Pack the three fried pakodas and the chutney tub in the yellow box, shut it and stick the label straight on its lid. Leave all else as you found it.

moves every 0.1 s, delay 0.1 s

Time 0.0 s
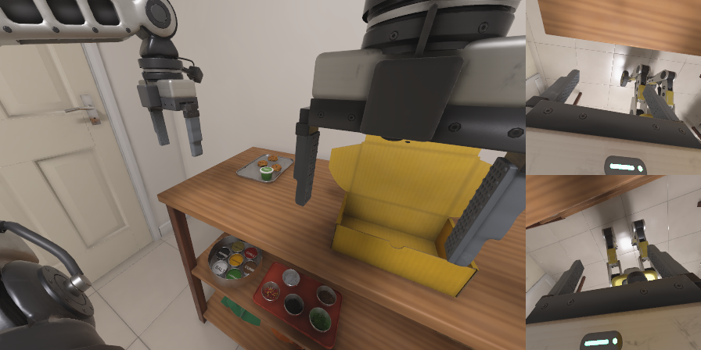C526 R524528283500600500581500442110e581485240 L457531345500600500581500441110e409489292 E536527

hold
B500500498
B500500494
B499500489
B498500483
B498500477
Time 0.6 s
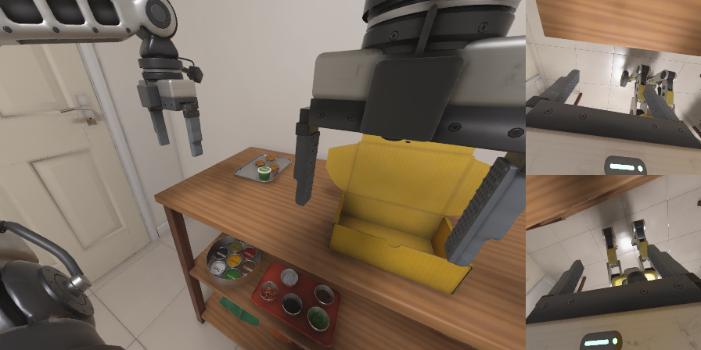C527 R524528283500600500581500441110e581485240 L457531345500600500581500441110e409489292 E536527

L501500500 B498500472
B498500466
B497500461
B496500456
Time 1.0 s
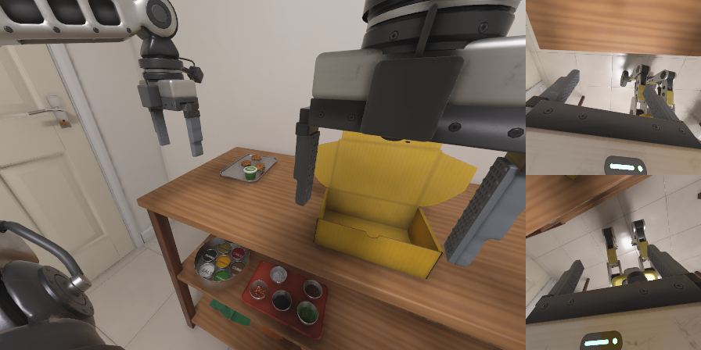C526 R524528283500600500581500441110e581485240 L457531345500600500581500441110e409489292 E536527

B496500451
B496500446
R501500500 B496501442
L501500500 B495501438
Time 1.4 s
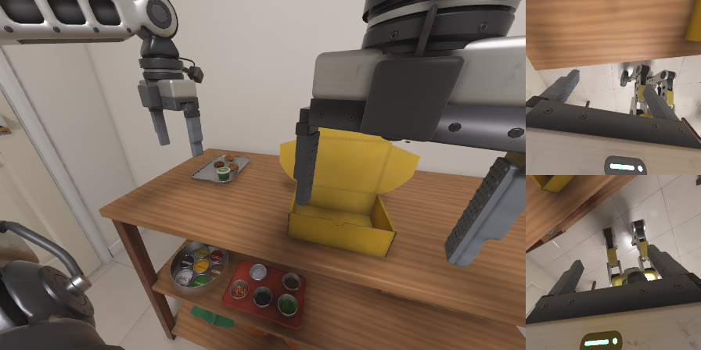C526 R524528283500600500581500441110e581485240 L457531345500600500581500441110e409489292 E536527

B495500434
B495500431
B495500427
B494501424
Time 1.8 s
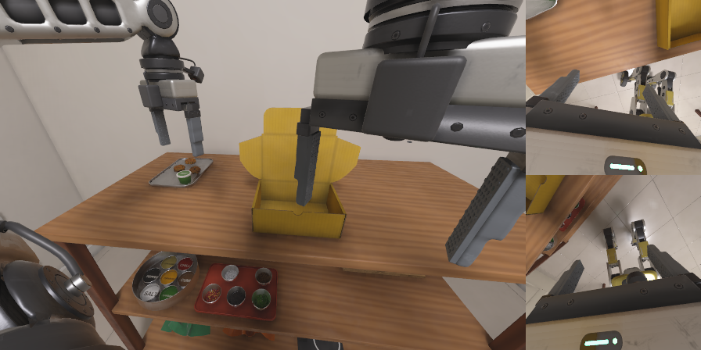C526 R525528283500600500581500441110e582485237 L457531345500600500581500441110e411489295 E536527

B494501422
B494500420
B494500418
B493500416
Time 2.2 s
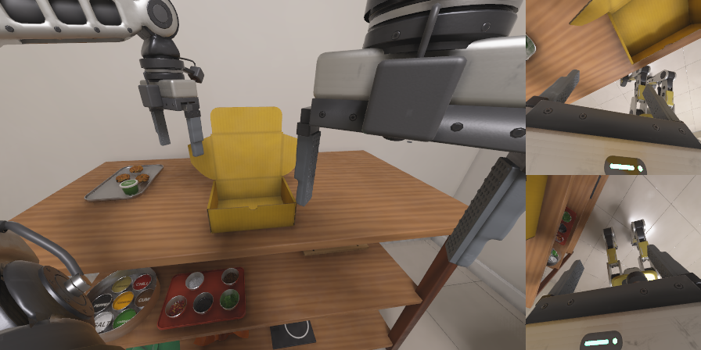C527 R525528283500600500581500441110e581485240 L457531345500600500581500441110e409489293 E536527

L500500500 B493501415
B494501414
B494501414
B494500414
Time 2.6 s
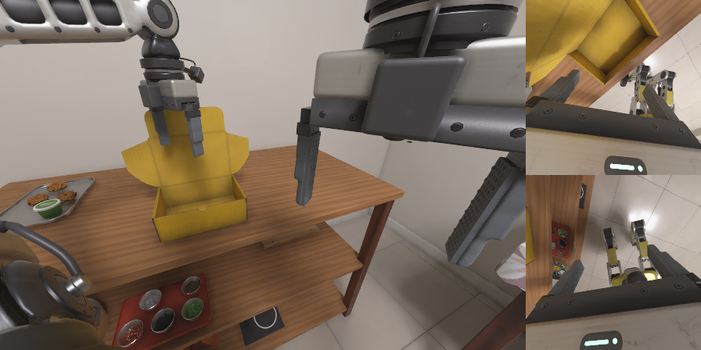C526 R525528283500600500581500441110e582485237 L458531345500600500581500441110e411489295 E536527

R500500499 B493500415
B493500416
B494501417
B494501418
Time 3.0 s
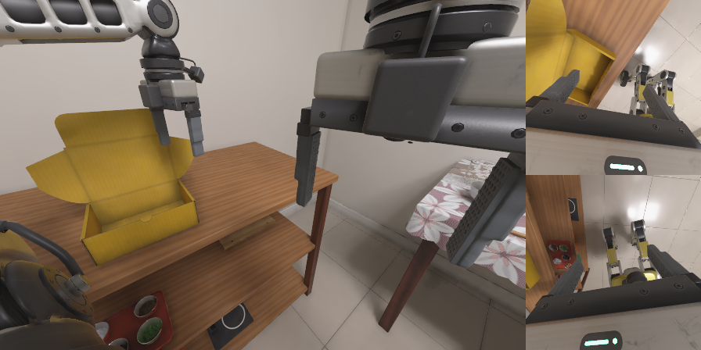C526 R525528283500600500581500441110e582485237 L457531345500600500581500441110e411488295 E536527

B494500420
B494500422
B494500425
B494501428
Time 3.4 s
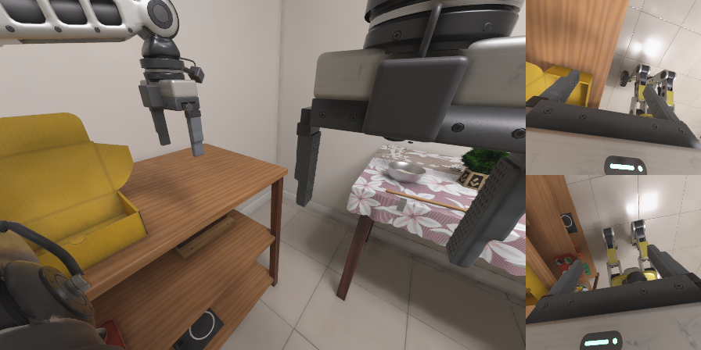C526 R525528283500600500581500441110e582485237 L457531345500600500581500441110e411488295 E536527

B495501432
B495500435
B496500439
B496500443
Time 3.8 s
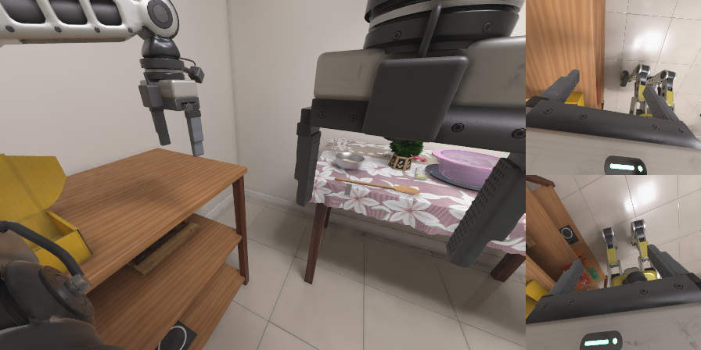C527 R525528283500600500581500441110e582485238 L457531345500600500581500441110e411488294 E536527

L499500500 B496500448
B496500453
B497500458
B497500463
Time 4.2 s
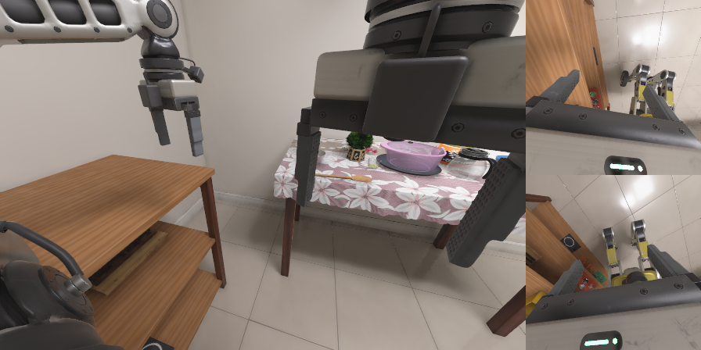C526 R525528283500600500581500441110e581485240 L457531345500600500581500442110e409489293 E536527

B497500468
L499500500 B498500473
R499500501 L499500500 B499500478
B499500484
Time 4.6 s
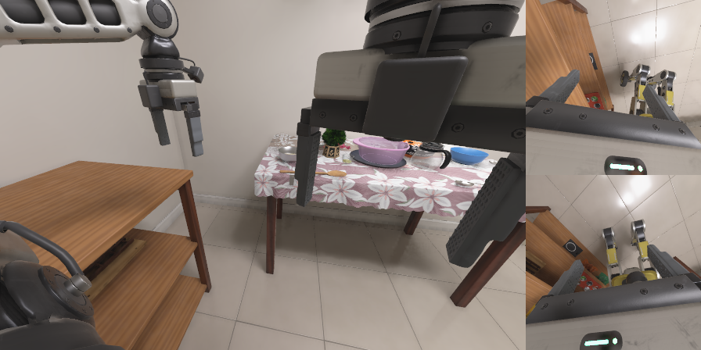C526 R525528283500600500581500441110e581485239 L457531345500600500581500441110e409489293 E536527

L499500500 B499500490
hold
B499500503
B497500511
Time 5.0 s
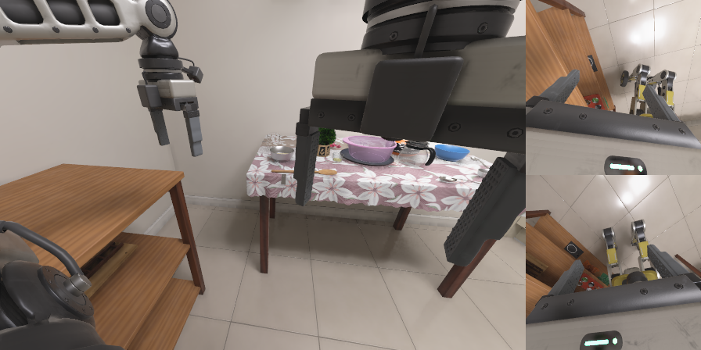C526 R524528283500600500581500441110e581485240 L457531345500600500581500441110e408489292 E536527

B494500520
B491500528
L499500499 B489500535
B487500543
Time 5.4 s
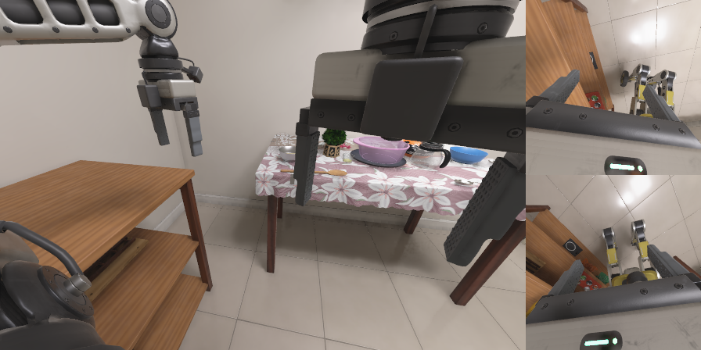C527 R524528283500600500581500442110e581485240 L457531345500600500581500442110e409489292 E536527

R499500500 B485499550
L499500500 B484499557
B482499562
B480499568
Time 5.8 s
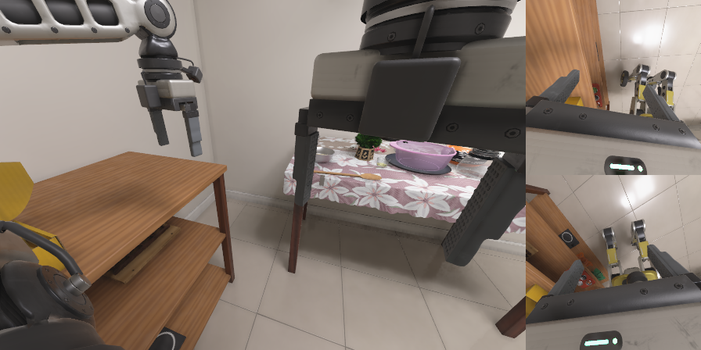C526 R524528283500600500581500442110e580485241 L457531344500600500581500441110e406489289 E536527

B478499572
B477498576
B477498579
B476498581
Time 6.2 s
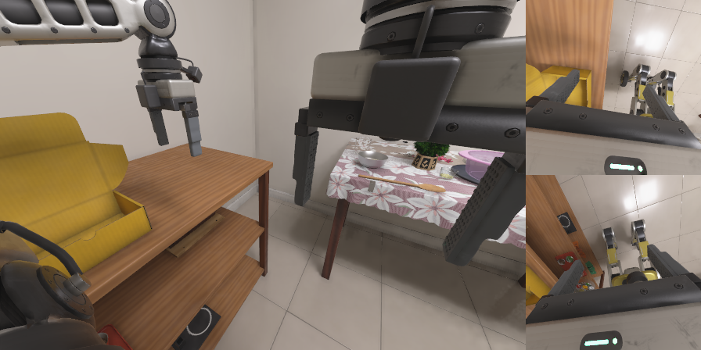C527 R524528283500600500581500441110e580485242 L457531344500600500581500441110e405489288 E536527

B476498582
L499500499 B476498583
B476498583
L500500500 B476498581
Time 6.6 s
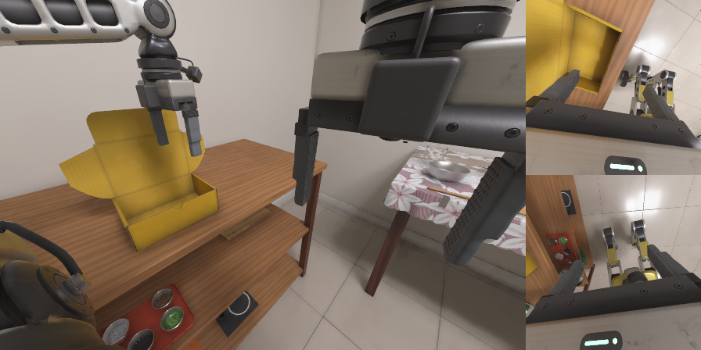C526 R524528283500600500581500441110e579485242 L456531344500600500581500441110e405489288 E536527

B476499578
B477499575
B479499572
B481498567
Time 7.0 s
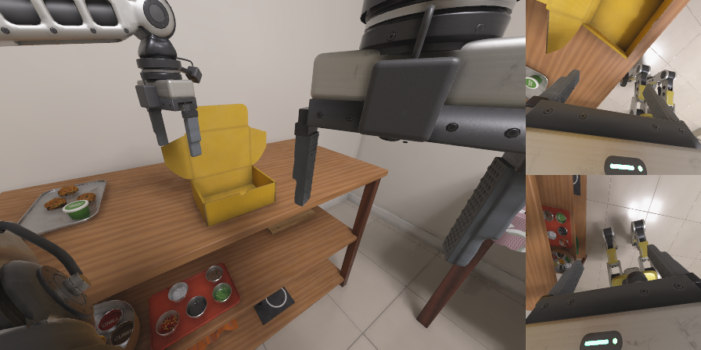C526 R524528283500600500581500441110e580485242 L456531344500600500581500441110e406489289 E536527

B482499562
B483499556
B485499549
L501500500 B488499542
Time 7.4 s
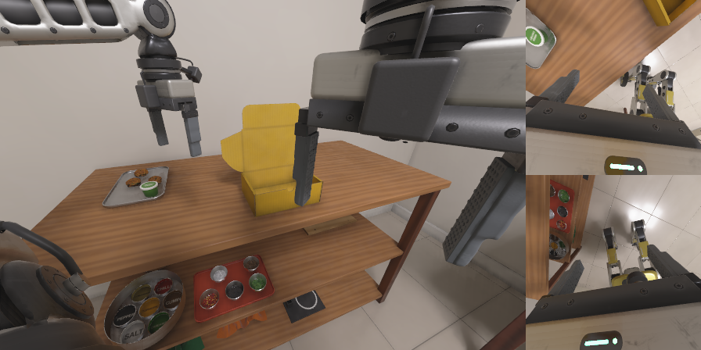C526 R524528283500600500581500441110e580485241 L456531344500600500581500441110e407489290 E536527

B490500535
L501500501 B492500527
B494500519
B497500510
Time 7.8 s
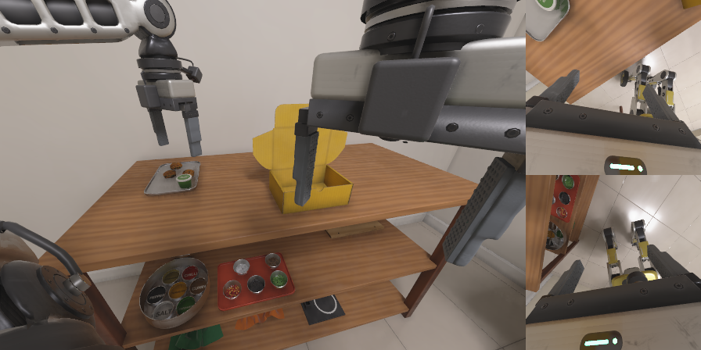C526 R524528283500600500581500441110e581485240 L457531345500600500581500441110e408489292 E536527

R501500500 L501500500
hold
L501500500
hold
